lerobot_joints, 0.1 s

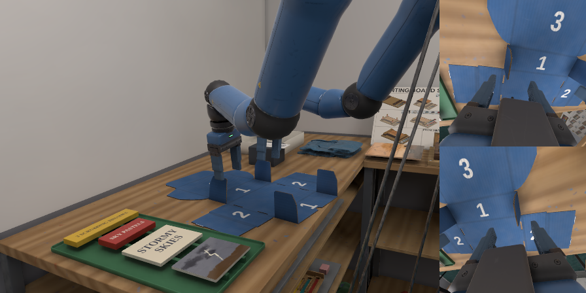R joints 5 26 75 7 -102 -11, 587 -235 99, -1 12 -99, 12 -98 -13, 76. L joints -24 28 73 7 -96 32, 560 -24 99, 2 -13 -99, 12 -98 14, 70. Torso joints 781. Base. Camera -187 681 394, 72 -65 -21, -68 -74 -3
{"right_j1.pos": 5.4, "right_j2.pos": 26.2, "right_j3.pos": 74.8, "right_j4.pos": 7.3, "right_j5.pos": -102.4, "right_j6.pos": -10.8, "right_grip.pos": 81, "left_j1.pos": -23.8, "left_j2.pos": 27.5, "left_j3.pos": 72.6, "left_j4.pos": 6.5, "left_j5.pos": -95.8, "left_j6.pos": 31.7, "left_grip.pos": 75, "t1.pos": 781.3, "forward.pos": 0.0, "left.pos": 0.0, "turn_left.pos": 0.0}

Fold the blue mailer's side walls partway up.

{"right_j1.pos": 10.4, "right_j2.pos": 21.7, "right_j3.pos": 82.8, "right_j4.pos": 4.5, "right_j5.pos": -105.8, "right_j6.pos": -16.2, "right_grip.pos": 96, "left_j1.pos": -22.7, "left_j2.pos": 19.4, "left_j3.pos": 86.3, "left_j4.pos": 4.1, "left_j5.pos": -103.3, "left_j6.pos": 30.7, "left_grip.pos": 96, "t1.pos": 781.4, "forward.pos": -0.1, "left.pos": 0.1, "turn_left.pos": 0.0}
